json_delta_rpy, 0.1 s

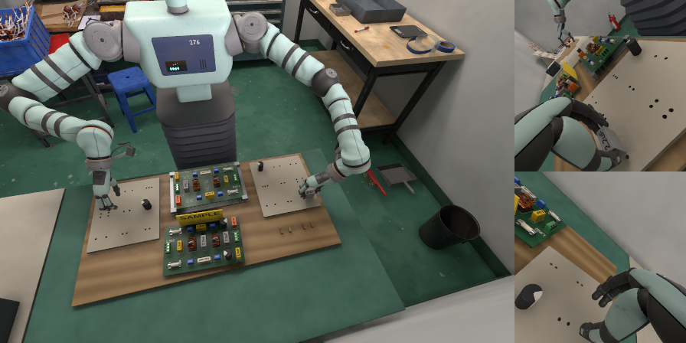R 445 -284 98, 0 0 -100, 97 -25 0, 33, tips 12 17 104, 21 62 106, 5 62 106. L 525 343 62, 0 0 -100, 0 100 0, 32, tips 13 -17 105, 20 -61 105, 6 -61 106. Base. Camera 897 32 757, -57 17 -80, 23 97 5

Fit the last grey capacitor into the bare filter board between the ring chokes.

{"left": {"position": {"x": -0.1, "y": -0.5, "z": 1.5}, "grip": 0.21}}
